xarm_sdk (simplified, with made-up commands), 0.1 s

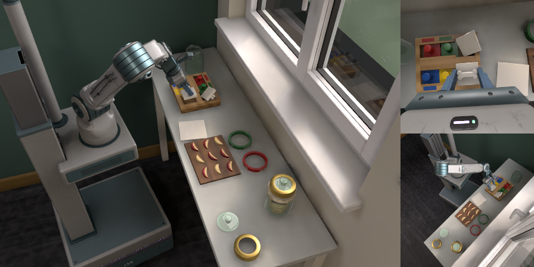R 463 4 97, 47 -8 -88, -17 -98 0, 47. Base. Camera -58 -1118 1079, 32 63 -71, 89 -46 -1
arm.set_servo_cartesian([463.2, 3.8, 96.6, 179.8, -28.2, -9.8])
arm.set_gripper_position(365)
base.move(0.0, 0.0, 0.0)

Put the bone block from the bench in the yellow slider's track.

arm.set_servo_cartesian([462.9, 7.4, 85.5, 179.8, -28.3, -9.4])
arm.set_gripper_position(318)
